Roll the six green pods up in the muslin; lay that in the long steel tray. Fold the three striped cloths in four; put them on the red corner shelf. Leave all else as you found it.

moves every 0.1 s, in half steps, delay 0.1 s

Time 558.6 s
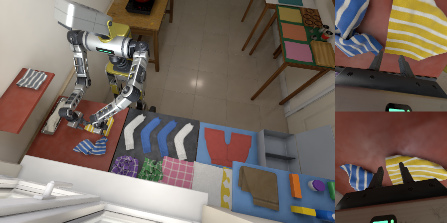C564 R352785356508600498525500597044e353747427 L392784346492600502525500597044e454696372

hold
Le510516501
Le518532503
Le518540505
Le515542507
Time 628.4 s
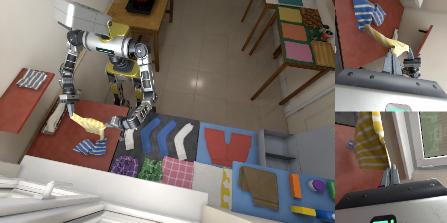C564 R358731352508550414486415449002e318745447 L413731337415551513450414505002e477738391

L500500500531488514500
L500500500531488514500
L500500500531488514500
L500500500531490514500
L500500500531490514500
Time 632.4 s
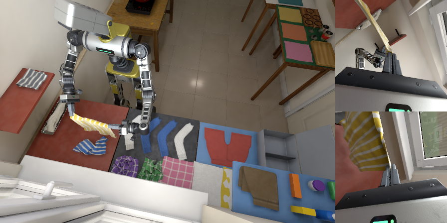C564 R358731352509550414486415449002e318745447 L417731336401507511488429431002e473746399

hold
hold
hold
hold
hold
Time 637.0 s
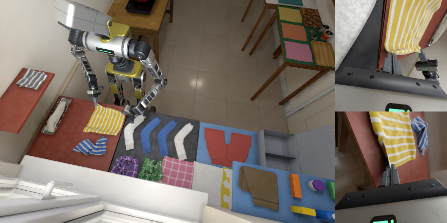C564 R364790400507563422482424437002e324745505 L420791384432571518430430514002e494756438

R484440441490506507500 L484438441515482513500
R483440439490506507500 L484440441515480515500
R483438439490506507500 L486438443515480515500
R484438441490506507500 L486438443515480515500
R484438443490506507500 L484438443515482517500
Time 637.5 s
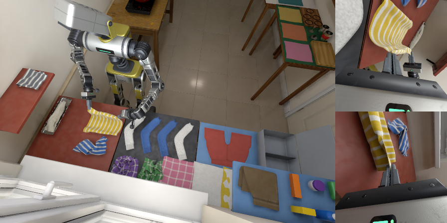C564 R360773383499556417484418445002e324750492 L416774368420559514440421491002e488756427

R484436443490506507500 L484438443515482517500
R484436443490506507500 L484436443515482517500
R484436443490506507500 L484436443515482517500
R484436443490506507500 L484436443515484517500
R484436443490506507500 L486436443515484517500
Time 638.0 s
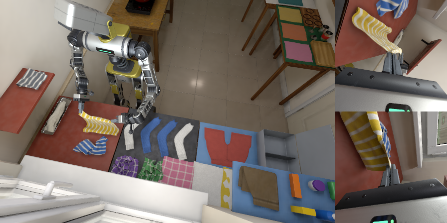C564 R355755367491548413487413453002e326754475 L412756353410544507456415470002e481754416

R484438443490506505500 L484438443515482517500e465488464
R484442441490504505500 L483444439513484515500
R483450439492504505500 L483452437511488513500
R481460437494504502500 L483460437507492510500
R481464435496502502500 L481464437505492508500
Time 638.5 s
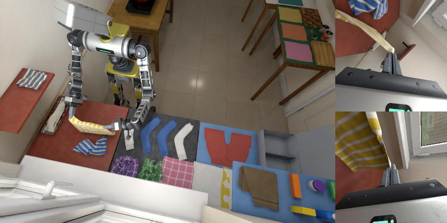C564 R351740350485541410489409461002e327753456 L407741336405530500473415454002e473749404

R481466437496502502500 L481466437507492508500
R484480445496502502500 L486480443504494506500
R489498459 L489498457502498504500
R498516494 L497516492498500498500
R506530530502498498500 L506530528493504492500
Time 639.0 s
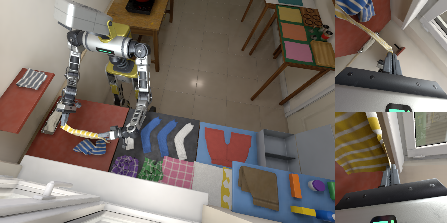C564 R347735336483538409490408463002e328749443 L403736322403525498479416450002e467740392

R510534547504496498500 L511536545493506490500
R512534547506496498500 L512536549493508490500
R512540547506496496500 L510538549491510489500
R510542547506496496500e500512550 L510540547489510489500
R510540547508496497500 L512542547489510489500
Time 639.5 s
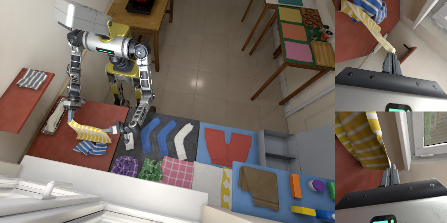C564 R350746349487543411488410459002e326752454 L406746334406534501468415459002e471747400

R511540545508496497500 L512542547491512489500
R511544545506496496500 L511542545491512489500
R510544547506496496500 L511542545489512489500
R510542547506496496500 L512542547489512489500
R511542545508496495500 L510542547489512489500
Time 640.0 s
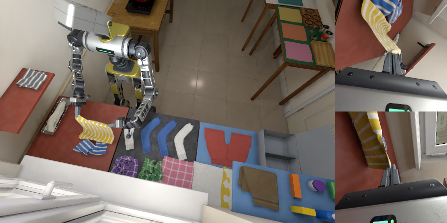C564 R352757362492549413487413453002e325754469 L409758347411545507455415472002e477752409

R511542545508496495500 L509544545489512489500
R511544545506496496500 L511542545489512489500
R511544545506496496500 L511542545491512489500
R510542547508496495500 L511544545491512489500
R510542547508496495500 L511544545489512489500
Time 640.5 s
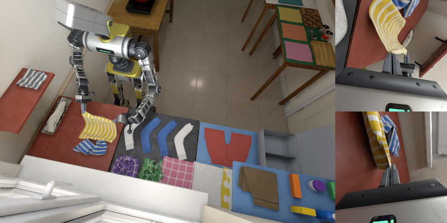C564 R356769375498554416485417447002e324752482 L412770360417555512444419485002e482755418

R509544545506496496500 L512542547489514489500
R511544545506496496500 L511542545489514489500
R511544545508496495500 L509542545489514489500
R511542545508496495500 L509542545491512489500
R509540545506498496500 L511540545491512491500
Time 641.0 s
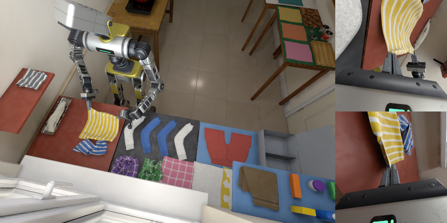C564 R358781387503559420484421441002e323749494 L414781373425565516435424502002e488756427

R510538547506498496500 L512538547491512491500
R510536547506496498500 L511536545491512491500
R509534545506496498500 L511534545491512491500
R511534543506498496500 L511532543491512493500e510500533
R509526535504498496500 L509528535494510494500
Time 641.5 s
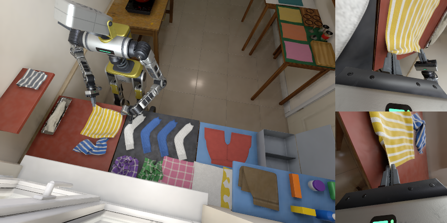C564 R361791400508563423483425437002e323744505 L418792385433572518429431515002e493756435

R506518524502498498500 L504518526496506496500
R501510512 L503510512
hold
R500500500
hold
R500500500500500500510 L500498500500500500510
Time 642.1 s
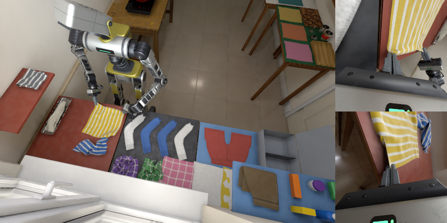C564 R362795405509564424482426435002e324742509 L419795390435574518429433520002e494756440

R500498500500500500506 L500496500500500500506
R500494502500500500507 L502494500500500498506
R499486510 L510486497
R497480518502500500509 L516478495498502500508
R497476516506500502500 L517472489496506498500
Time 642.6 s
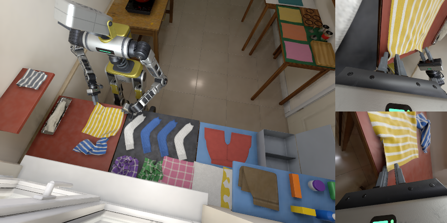C564 R362793406509564424482426435019e324741510 L419793390436575518428433520018e495756440

R495476508510502503504 L515472483492512495504
R493482492516504503500 L508482479485518491500
R495488480520504505504 L503490480481524489504
R496492474523504506500 L499494480479528488500
R496494474525504506504 L498496478479528488504
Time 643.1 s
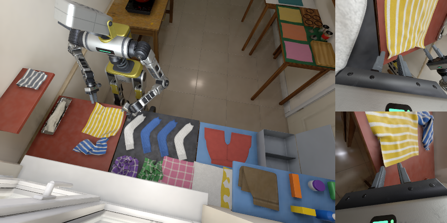C564 R361788406506573432483433427034e319742505 L423788385443580518428441537034e497754432

R496494474525504506500 L498494476479526488500
R496494474524504504504 L498494476479526488504
R494492474524504504500 L496496476479528488500
R494494474525504506503 L494496476481528487503
R494498474522502504500 L494498478483528489500
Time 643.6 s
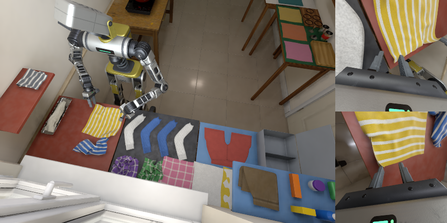C564 R360786399499587450483451415042e322751486 L422786379458590514436460565042e495752421

R496500476520502503500 L493500480483530489500
R496502478518504501500 L491502483487532489500
R496506478516502499500 L489504483489532489500
R494508476514502497500 L489506485489532489500
R496506476514502497503 L489508485491532489503
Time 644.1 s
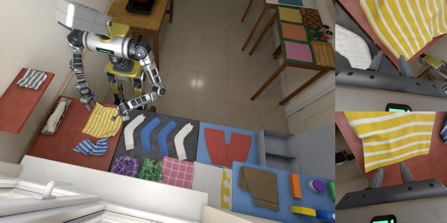C564 R358786392497595468482468407045e326755470 L420787373472595511455477586045e491749411

R496506478516502499500 L489508485491532491500
R496508478516502499500 L487506485489532491500
R496508478514502497500 L489506483489534489500
R496508478514502497503 L487506483491534489503
R496508478516502499500 L487506483491532489500
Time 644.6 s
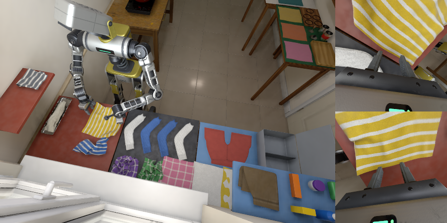C564 R357788386498598482479482404048e329755459 L417789369485599509483489598048e485746403

R496506478516502499500 L489506483489532489500
R496506478514502499500 L489506483489532489500
R497508480514502499500 L489506483491532491500
R497506484512502497500 L489504487493526492500
R497502488508500497500 L493504490494516494500
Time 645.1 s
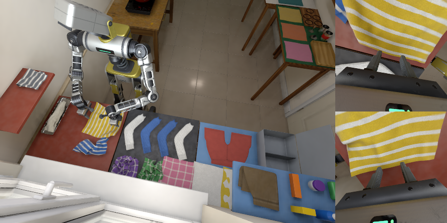C564 R356790380499600496477496403051e332753448 L413790364498600502514498599051e478742396

R500500494504500500500 L498502496496508496500
hold
R500500500
hold
hold
R500506500 L500506502
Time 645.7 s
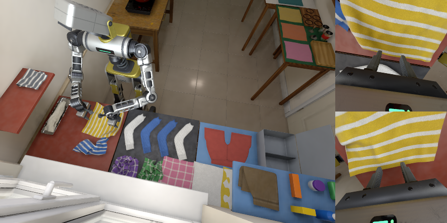C564 R356791379500600501477501403051e333752445 L412791363501600499522500598051e476742395

R500512502 L500512504
R500518504500502500500 L500518504500502500500
R500522504e509508511 L498520504
R500518502500502500500 L500518504500502500500
R502512502 L500512504
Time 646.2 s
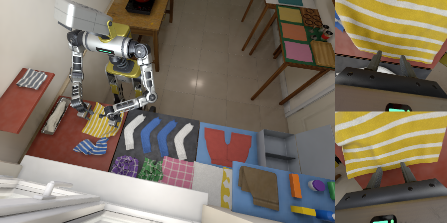C564 R356794379500600501476501403051e334753446 L412794364501600500523500597051e476743396

L500506502
R500502500
hold
hold
R500500500 L500502500
R500508500 L500508500
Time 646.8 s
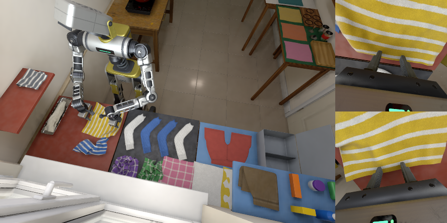C564 R356796379500600501475501403051e335753447 L412796364501600499523500597051e477743396

R500516500 L500510500
R500516500
R500510500
R500510502 L500502500
hold
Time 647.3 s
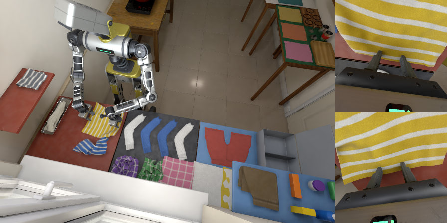C564 R356798379500600500475500403051e335754447 L412797364501600499523500597051e476743397

R500508502 L500504498
R500508502500500500494 L500504498500500500496
hold
R500506502502500500490
L500504500
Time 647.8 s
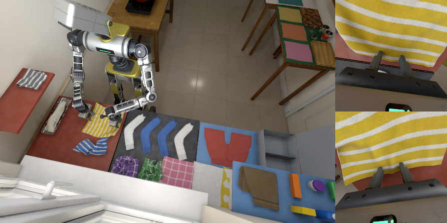C564 R356798379500600500475500403038e335754447 L412798364501600499523500597047e476743397

R500508502500500500509
hold
hold
hold
R500508502502500500493 L500504500500500500492
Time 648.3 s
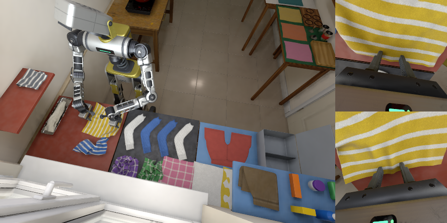C564 R356798379500600500475500403046e335754447 L412798364501600500523500597047e476743397

hold
hold
hold
R500508504500500500496 L500504498500500500496
hold
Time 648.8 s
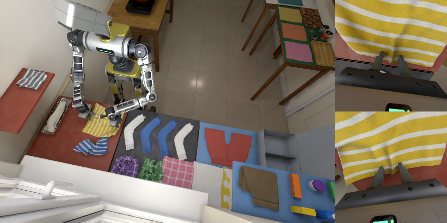C564 R356798379500600500475500403036e335754447 L412798364501600500524500597035e476743397

R498508502502500498493 L500504500500500500494
hold
R498508502502500500496 L500504500500500500495
hold
R500510502500500500493 L500506500500500500494
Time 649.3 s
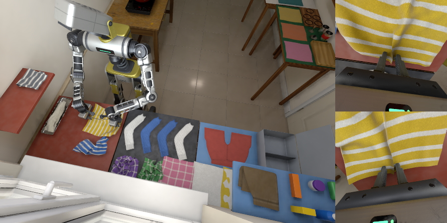C564 R356798379500600500475500403025e335754447 L412798364500600500524500597024e476743397

hold
R500508504502500500495 L500504500500500500495
hold
R498510502502500500495 L500506500500500500495
hold
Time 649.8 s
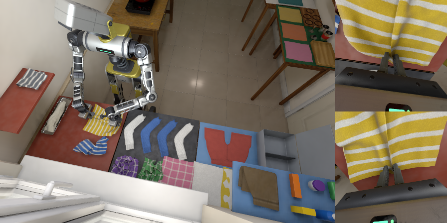C564 R356798379500600500475500403011e335754447 L412798364500600499524501597010e476743397

R498508502500500500496 L500504500502500500496
hold
L502506500
R498510502
hold
